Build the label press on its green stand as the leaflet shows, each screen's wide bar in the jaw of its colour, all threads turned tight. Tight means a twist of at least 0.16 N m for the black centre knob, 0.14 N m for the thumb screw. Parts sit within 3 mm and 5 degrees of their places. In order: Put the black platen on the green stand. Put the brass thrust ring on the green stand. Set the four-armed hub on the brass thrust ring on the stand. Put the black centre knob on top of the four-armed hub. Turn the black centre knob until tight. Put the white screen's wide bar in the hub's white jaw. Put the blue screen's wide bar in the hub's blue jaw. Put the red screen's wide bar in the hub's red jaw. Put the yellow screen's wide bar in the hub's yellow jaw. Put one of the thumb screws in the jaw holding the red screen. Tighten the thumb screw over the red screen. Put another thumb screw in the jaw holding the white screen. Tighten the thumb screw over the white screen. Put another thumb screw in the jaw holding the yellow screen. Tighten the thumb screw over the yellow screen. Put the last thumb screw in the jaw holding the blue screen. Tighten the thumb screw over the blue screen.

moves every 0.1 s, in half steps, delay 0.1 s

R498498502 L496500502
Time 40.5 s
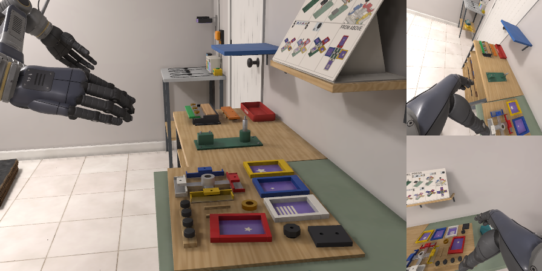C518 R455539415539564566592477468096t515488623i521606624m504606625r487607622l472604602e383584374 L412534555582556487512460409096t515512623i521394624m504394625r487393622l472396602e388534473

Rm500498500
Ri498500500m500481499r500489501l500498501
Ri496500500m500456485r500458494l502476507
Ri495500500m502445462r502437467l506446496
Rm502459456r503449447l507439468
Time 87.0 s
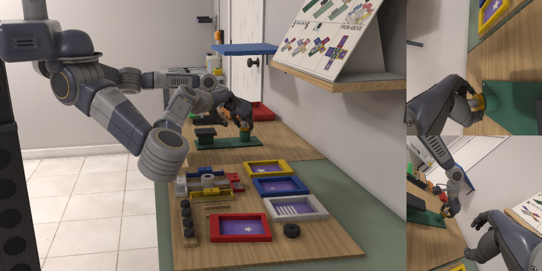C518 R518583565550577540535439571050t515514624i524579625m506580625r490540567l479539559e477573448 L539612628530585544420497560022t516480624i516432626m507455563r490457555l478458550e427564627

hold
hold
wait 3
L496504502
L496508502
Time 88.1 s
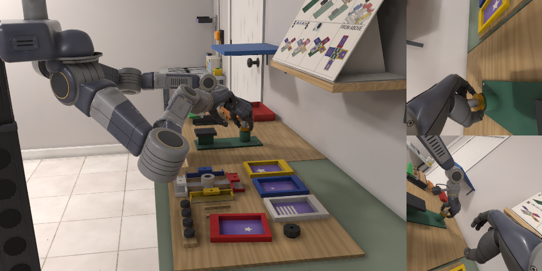C518 R518583564550576540535439571050t515514624i524579625m506580625r490540567l479539559e477572448 L539612628531584544420498560022t516480624i516432626m507455563r489456555l478458550e427564627

hold
L498500502
hold
hold
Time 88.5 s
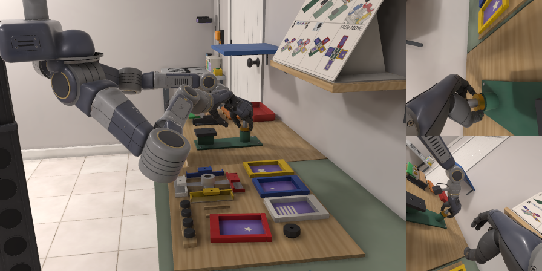C518 R518583565550577540535439571050t515514624i524579625m506580625r490540567l479539559e477573448 L539612628530585544420497560022t515480624i516432626m507455563r490457555l478458550e427564627

hold
L496502502
L496506502
L496510502
L496514502
L496516502
L498500500
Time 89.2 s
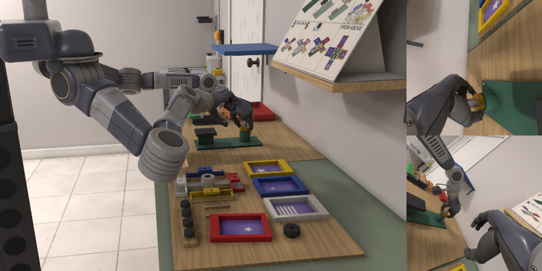C518 R518583564550576540535439571050t515514624i524579625m506580625r490540567l479539559e477572448 L539612628531584544420498560022t515480624i516432626m507455563r490456555l478458550e427564627

Lt501483496
L498500502
hold
hold
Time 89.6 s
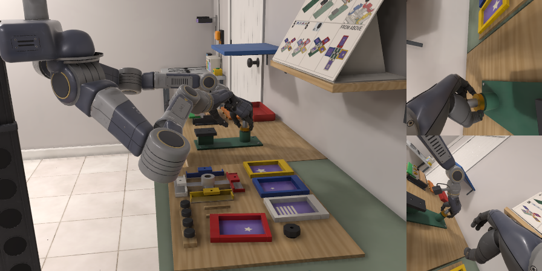C518 R518583565550577540535439571050t515514624i524579625m506580625r490540567l479539559e477573448 L539612628530585544420497560022t516480624i516432626m507455563r490457555l478458550e427564627

hold
L496498502
L496494502
L496486500
L496478500
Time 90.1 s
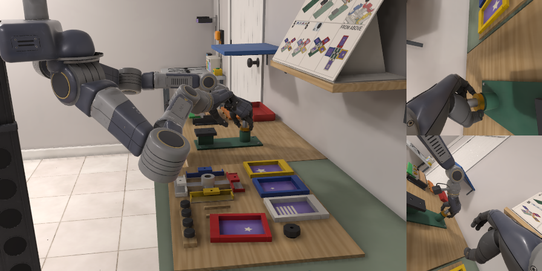C518 R518583565550577540536439571050t515514624i524579625m506580625r490540567l479539559e477572448 L539611628530585544420497560021t516480624i516431626m507455563r490457555l478458550e427564628

L498472500
L498472500
L498470500
L498472500
